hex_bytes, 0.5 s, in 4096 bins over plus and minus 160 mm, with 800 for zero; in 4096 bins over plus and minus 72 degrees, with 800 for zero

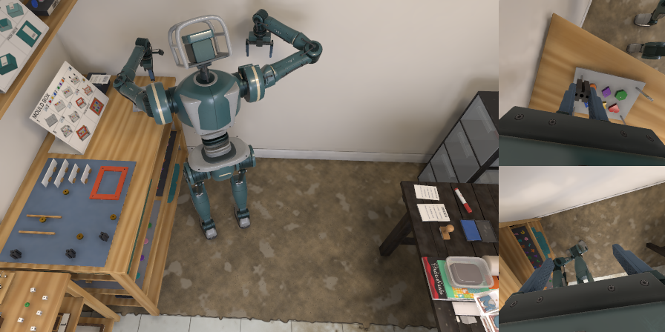R 51 1115 1540, -1 100 1, 100 1 -6, 110. L -570 1298 1595, 0 100 1, 17 1 -99, 23. Base. Camera 1402, 0 81 59, 100 0 0

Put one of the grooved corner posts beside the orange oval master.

80080080080080080000080180189D800800800FF2800800800
